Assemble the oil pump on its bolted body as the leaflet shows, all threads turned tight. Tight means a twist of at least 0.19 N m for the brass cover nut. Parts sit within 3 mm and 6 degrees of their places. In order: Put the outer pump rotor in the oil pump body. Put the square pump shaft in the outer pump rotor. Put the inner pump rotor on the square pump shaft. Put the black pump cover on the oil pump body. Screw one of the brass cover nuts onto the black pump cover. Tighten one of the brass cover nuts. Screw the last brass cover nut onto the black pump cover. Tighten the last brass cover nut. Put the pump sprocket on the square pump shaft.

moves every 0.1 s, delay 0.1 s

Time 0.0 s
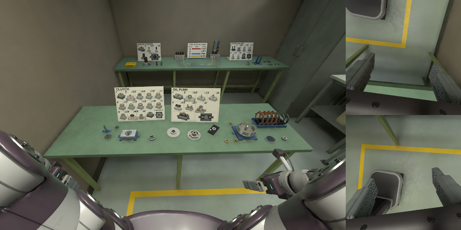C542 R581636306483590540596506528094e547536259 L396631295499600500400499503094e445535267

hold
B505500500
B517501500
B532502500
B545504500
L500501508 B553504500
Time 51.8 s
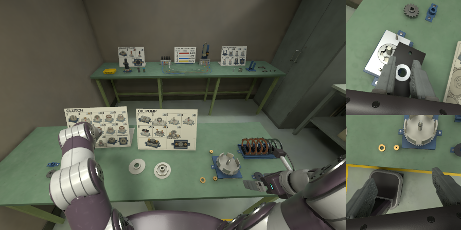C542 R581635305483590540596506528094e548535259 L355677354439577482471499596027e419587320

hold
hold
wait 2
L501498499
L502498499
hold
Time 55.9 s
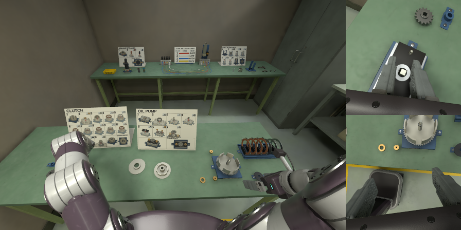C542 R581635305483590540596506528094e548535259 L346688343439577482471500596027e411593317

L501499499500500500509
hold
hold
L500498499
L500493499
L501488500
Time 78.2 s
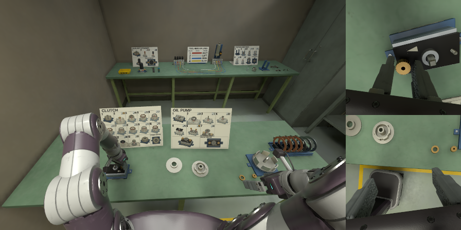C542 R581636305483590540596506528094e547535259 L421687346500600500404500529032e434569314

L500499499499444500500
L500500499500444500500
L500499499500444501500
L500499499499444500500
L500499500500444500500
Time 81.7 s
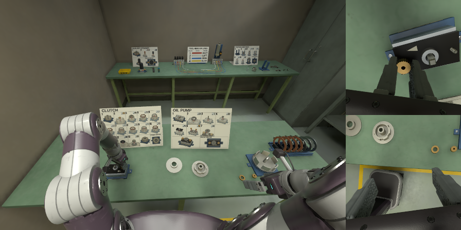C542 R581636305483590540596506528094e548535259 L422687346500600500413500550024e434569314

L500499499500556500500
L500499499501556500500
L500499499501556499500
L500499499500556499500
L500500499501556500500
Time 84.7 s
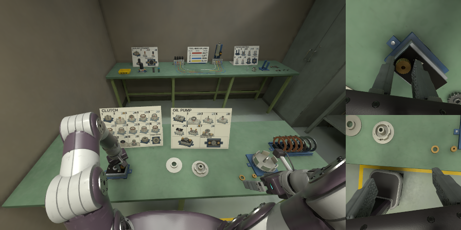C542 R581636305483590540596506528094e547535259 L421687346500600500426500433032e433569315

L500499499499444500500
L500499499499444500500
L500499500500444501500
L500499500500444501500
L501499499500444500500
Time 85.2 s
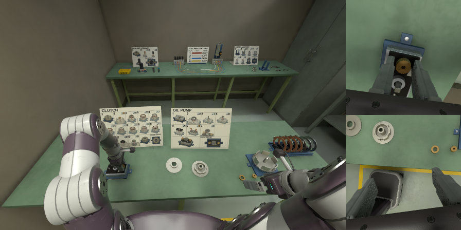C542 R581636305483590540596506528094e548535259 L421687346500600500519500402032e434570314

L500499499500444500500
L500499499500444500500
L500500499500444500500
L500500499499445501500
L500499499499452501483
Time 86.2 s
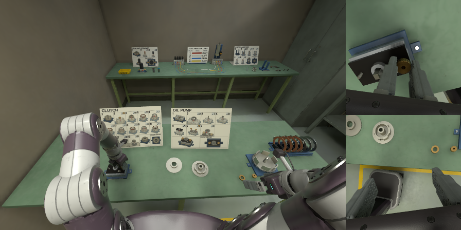C542 R581636305483590540596506528094e548535259 L421687346500600500584500445024e434569315

L500499499500556500500
L500499499500557500500
L500499499500556499500
L500499499501556499500
L500499499501556500500
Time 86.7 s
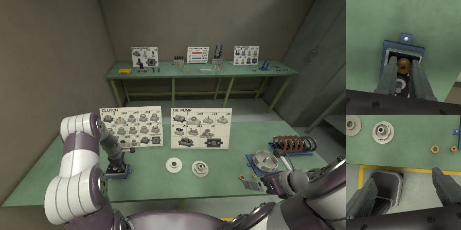C542 R581636305483590540596506528094e548535259 L421687346500600500497500400024e434569314

L500499499500556500500
L500499499500556500500
L500499499500556500500
L500499499501556500500
L500499499501556499500
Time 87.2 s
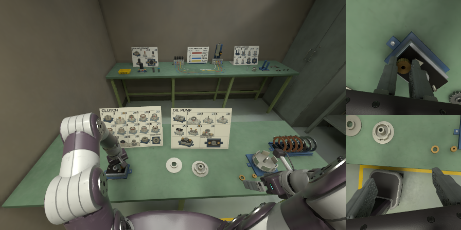C542 R581636305483590540596506528094e547535259 L421687346500600500412500452024e434570314

L500499499500556499500
L500499499500556500500
L500499499501556500500
L500499499501556500500
L500499499500556500500
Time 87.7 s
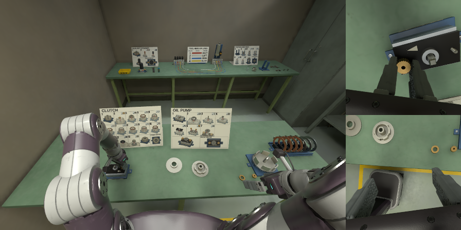C542 R581636305483590540596506528094e547535259 L421687346500600500413500550024e434570314

L500499499500556500500
L499499499501556500500
L499499499501556500500
L499499499501556500500
L500499499500556500500
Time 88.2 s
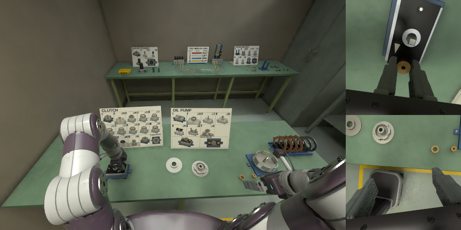C542 R581636305483590540596506528094e547535259 L421687346500600500498500600024e433570314

L500499499500556500500
L500499499501556500500
L500499499501553499500
L500499499500533499500
L500499499500512500500
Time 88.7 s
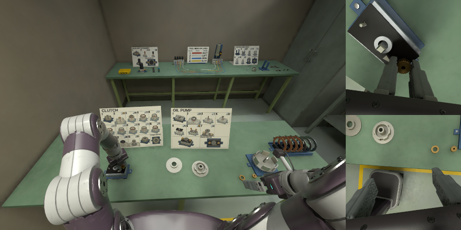C542 R581636305483590540596506528094e547535259 L422687346500600500582500558024e434570314

hold
hold
L500499499500477500510
L500499499500455500508
L500499499500445500500
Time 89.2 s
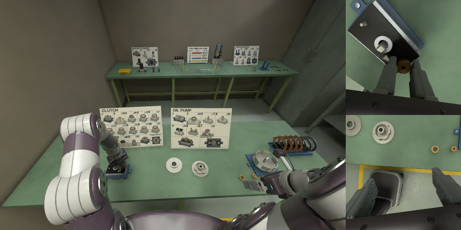C542 R581636305483590540596506528094e548535259 L422687346500600500570500571034e434570314

L500500499500444501500
L500500500499443501500
L500499500499444500500
L500499500500444500500
L500499499500444500500
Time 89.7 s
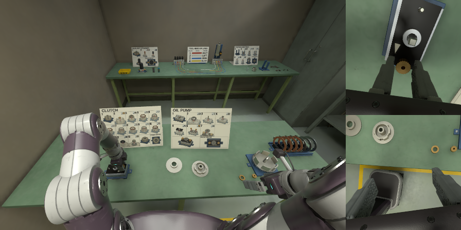C542 R581636305483590540596506528094e547535259 L421687346500600500475500597032e434570315

L500499499499444500500
L500499499499444500500
L500500499500444500500
L500500499500444501500
L500499499499444500500
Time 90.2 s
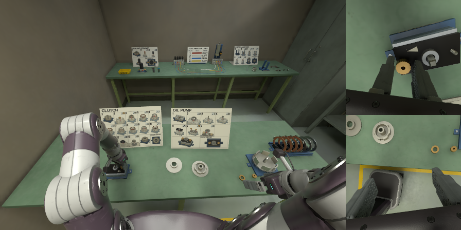C542 R581636305483590540596506528094e548535259 L421687346500600500404500529032e433569315

L500499500499444500500
L500499500500444500500
L500499499500444501500
L500499499500444500500
L500499500500444500500
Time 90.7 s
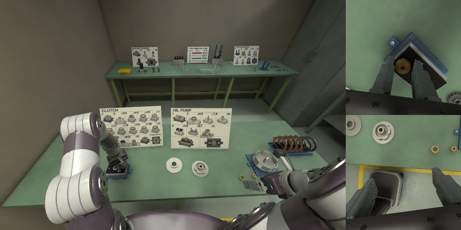C542 R581636305483590540596506528094e548535259 L421687346500600500426500433032e434569315

L500499499500444500500
L500500499500444500500
L500500499500444500500
L500499500499444500500
L500499500499444500500
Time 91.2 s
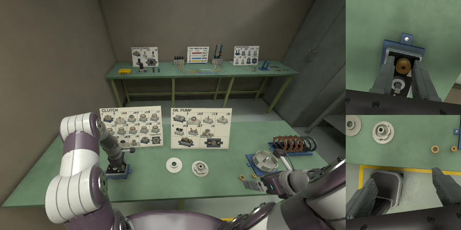C542 R581636305483590540596506528094e548535259 L421687346500600500519500402032e433569315

L500499499500444501500
L500499499500445501500
L501499499500444500500
L501500499500444500500
L500499499500451500483
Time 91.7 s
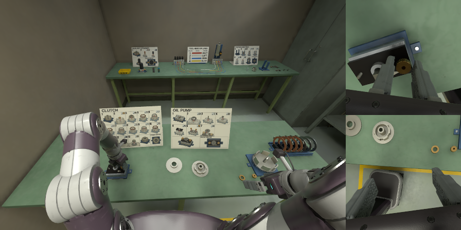C542 R581636305483590540596506528094e547535259 L421687346500600500594500466032e433569315

L500499499500490500500
L500499499500531500500
L500499499500552500500
L500499499500556500500
L500499499501557500500
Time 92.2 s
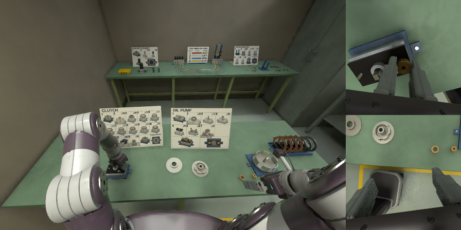C542 R581636305483590540596506528094e548535259 L421687346500600500584500445024e433569315

L500499499501556500500
L500499499501556500500
L500499499500556500500
L500499499500556500500
L500499499500556499500
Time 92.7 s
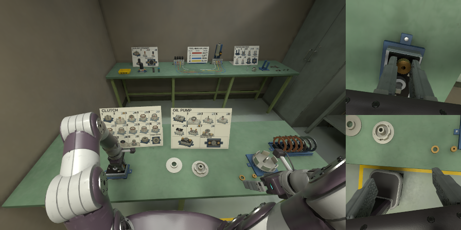C542 R581636305483590540596506528094e548535259 L421687346500600500496500400024e433569315

L500499499500556499500
L500499499501556500500
L500499499501556500500
L500499499501556499500
L500499499500556499500
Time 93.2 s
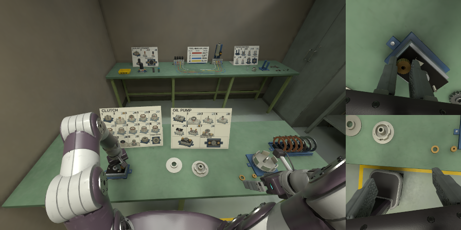C542 R581636305483590540596506528094e547535259 L421687346500600500412500452024e433569315

L500499499500556500500
L500499499500556500500
L500499499501556500500
L500499499501556500500
L499499499500556500500
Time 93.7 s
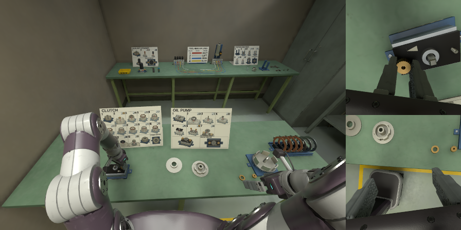C542 R581636305483590540596506528094e547535259 L422688346500600500414500550024e433570315

L499499499500556500500
L499499499500556500500
L499499499501556500500
L499499499501556499500
L499499499500556500500
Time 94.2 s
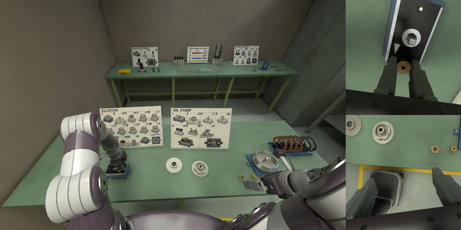C542 R581636305483590540596506528094e547535259 L421688346500600500498500600024e433570315

L499499499501556500500
L499499499501556500500
L499499499501552500500
L499499499501533500500
L499499499501513500500
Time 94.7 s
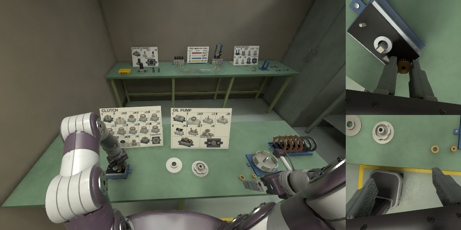C542 R581636305483590540596506528094e547535259 L421688346500600500581500558024e433570315

hold
hold
L499499499500476500510
L499499499500453500508
L500499499500444500500
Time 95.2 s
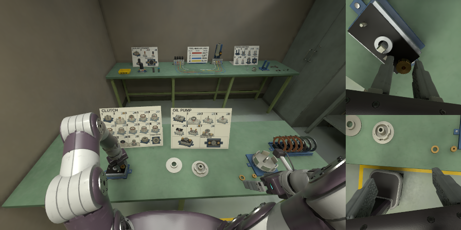C542 R581636305483590540596506528094e547535259 L421688346500600500570500571034e433570315

L501499500500444500500
L501499500499444500500
L500500499499444500500
Re500500501 L500500499499444500500e501502497
L500499499500444500500
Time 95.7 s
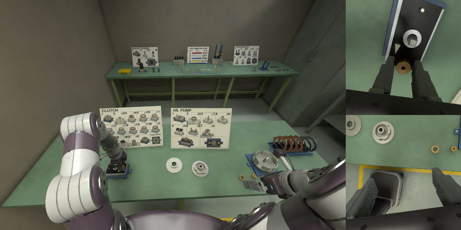C542 R581636305483590540596506528094e547535259 L421688346500600500475500597032e433570315

L500498500500444501500
L500499499499444501500
L500500499499445500500
L500499500500444500500
L500499500500443500500
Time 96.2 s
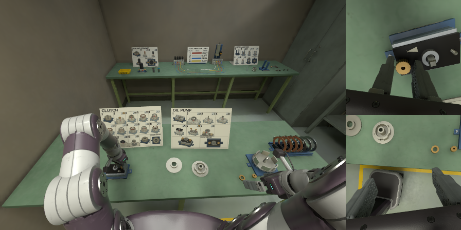C542 R581636305483590540596506528094e547535259 L421688346500600500404500529032e434570314

L500499499500444500500
L500499499500444500500
L500499499500444500500
L500500499499444500500
L500500499499445500500
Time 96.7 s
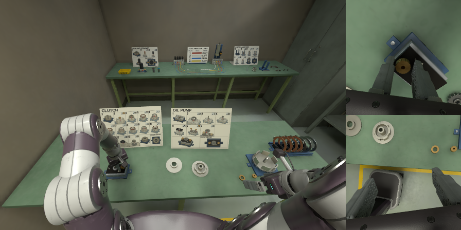C542 R581636305483590540596506528094e548535259 L421687346500600500426500433032e434570314

L500499499500444500500
L501499499500444500500
L501499499500444500500
L500499499500445501500
L500499499499445501500
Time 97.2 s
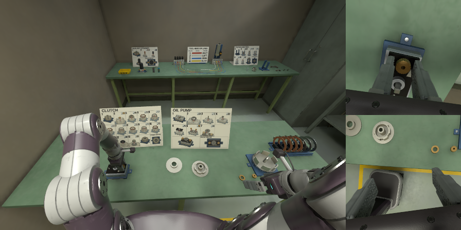C542 R581636305483590540596506528094e548535259 L421687346500600500520500402032e433570315

L500500500500444500500
L500500500500444500500
L500499499500444500500
L500499499500444500500
L500499499500451500483
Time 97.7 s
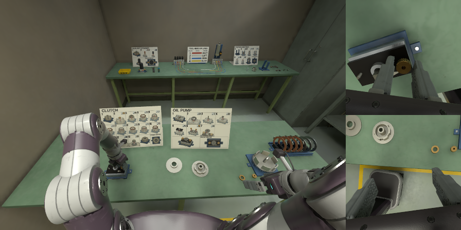C542 R581636305483590540596506528094e548535259 L421687346500600500594500466032e433570315

L500499499500490500500
L500499500500531500500
L500499500500552500500
L500500500501556500500
L500500500501557500500
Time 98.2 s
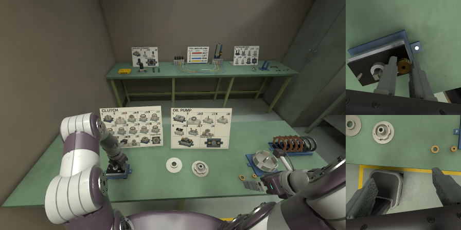C542 R581636305483590540596506528094e548535259 L421688346500600500584499446024e434570315

L500500500501556500500
L500500500501556500500
L500500499501556500500
L500500499500556500500
L500500499500556500500
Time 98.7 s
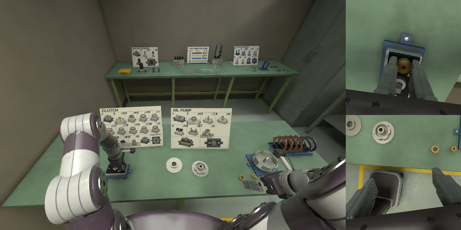C542 R581636305483590540596506528094e548535259 L421688346500600500496500400024e433570315

L500500499500556499500
L500500499500556499500
L500500499500556500500
L500500499501556500500
L500500498501556500500
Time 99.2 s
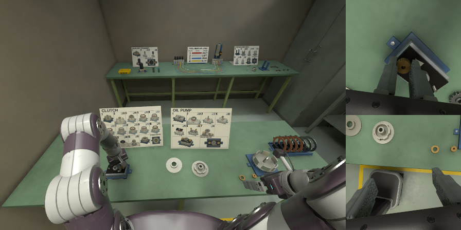C542 R581636305483590540596506528094e547535259 L421688347500600500412500452024e433570315

L500500498500556500500
L500500498500556500500
L500500498500556500500
L499500498500556500500
L499500498500556499500
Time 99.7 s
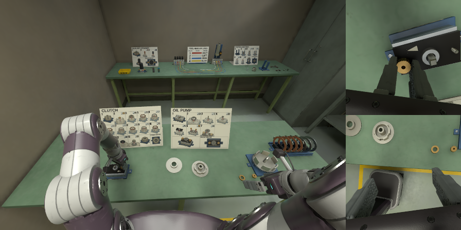C542 R581636305483590540596506528094e547535259 L421688346500600500413500550024e433570315

L499500498500556499500
L499500499500556500500
L499500499500556500500
L499500499501556500500
L499500499501556500500
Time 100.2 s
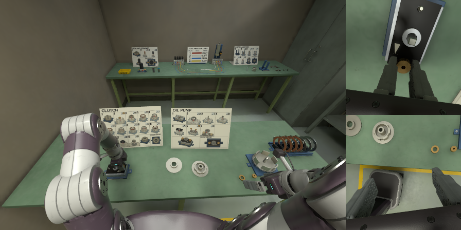C542 R581636305483590540596506528094e547535259 L421688346500600500498500600024e433570315

L499500499501556500500
L499500499500556500500
L500500499500553500500
L500500499500535500500
hold
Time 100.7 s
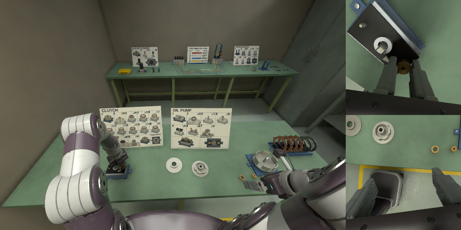C542 R581636305483590540596506528094e547535259 L421688346500600500581500559025e433570315

hold
hold
L500500499500480500510
L500500499500459500508
L500500499500449500500
